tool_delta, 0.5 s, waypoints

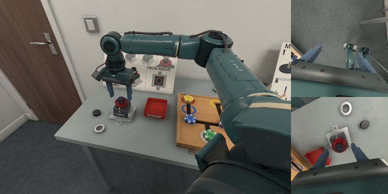R -104 325 421, 0 100 0, -94 0 33, 72. L -495 209 -55, 0 100 0, 79 0 61, 110. Base. Head -37 38. Camera 1282, 0 62 79, 100 0 0

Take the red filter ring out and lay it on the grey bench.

R500500526500500500500 L500500500 B500500500 E501500
